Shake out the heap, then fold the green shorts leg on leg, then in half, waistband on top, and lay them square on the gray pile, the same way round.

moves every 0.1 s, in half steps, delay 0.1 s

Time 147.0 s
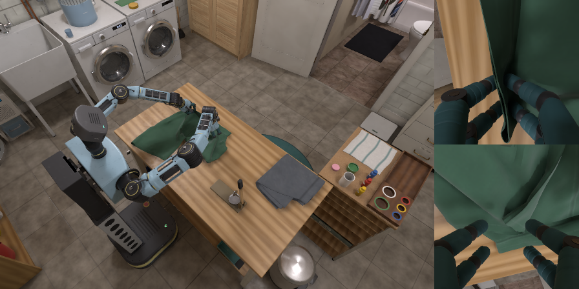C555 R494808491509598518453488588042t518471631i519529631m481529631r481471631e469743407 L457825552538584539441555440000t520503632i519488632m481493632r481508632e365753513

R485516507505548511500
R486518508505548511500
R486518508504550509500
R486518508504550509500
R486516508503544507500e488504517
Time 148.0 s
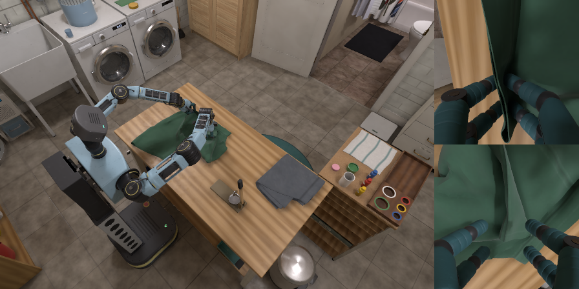C555 R489814495509598519508481598042t518471631i519529631m481529631r481471631e467744411 L457825552538584539441555440000t520503632i519488632m481493632r481508632e365753513

hold
hold
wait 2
R497502499
R498506501
R499510503
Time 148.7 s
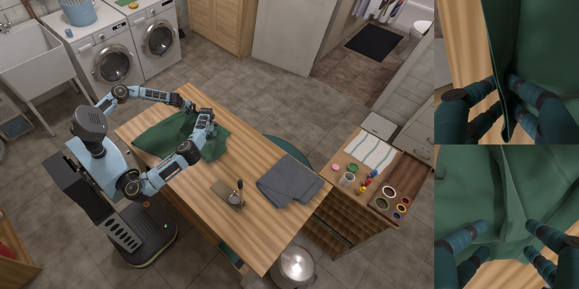C555 R489815495508598519510481598042t518471631i519529631m481529631r481471631e467745411 L457825552538584539441555440000t520503632i519488632m481493632r481508632e365753513

R499512503
R499512503
R499512503
R499512503
R499514503
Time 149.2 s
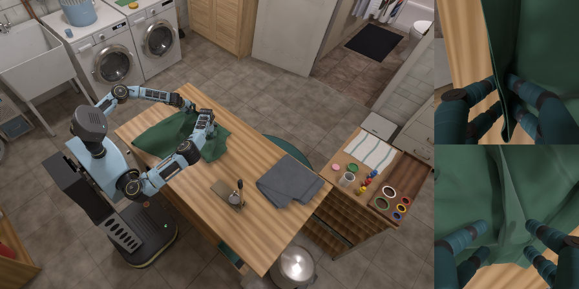C555 R490818496508598518510481598042t518471631i519529631m481529631r481471631e466747413 L457825552538584539441555440000t520503632i519488632m481493632r481508632e365753513

R499514503
R499514503
R500512504
R500512504
R497512503
